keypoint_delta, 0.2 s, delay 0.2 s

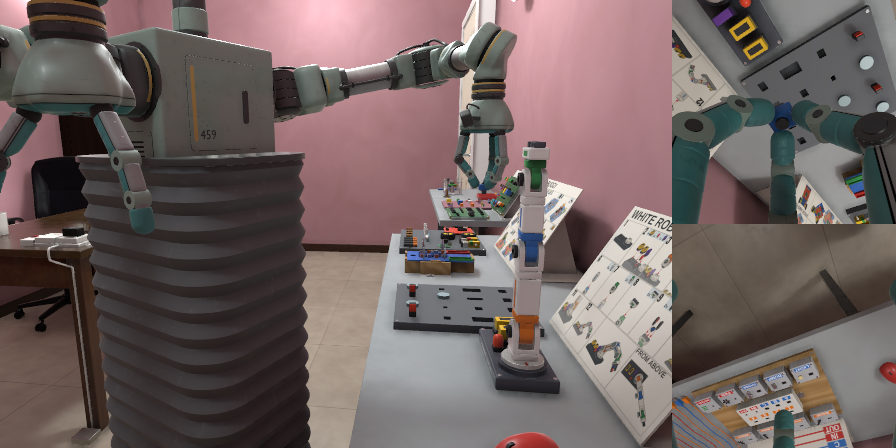R -232 64 428, 0 100 0, 90 0 44, 142, tips 0 -82 147, 71 41 147, -71 41 147. L 280 85 876, 0 100 1, -99 -1 17, 15, tips 0 15 146, 15 -8 146, -13 -9 147. Base. Camera 413, 0 18 98, 100 2 0

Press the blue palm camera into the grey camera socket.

R500500500499500500499500500 L515419425515500498486500503t500497498i493503497m507503497 B500500500
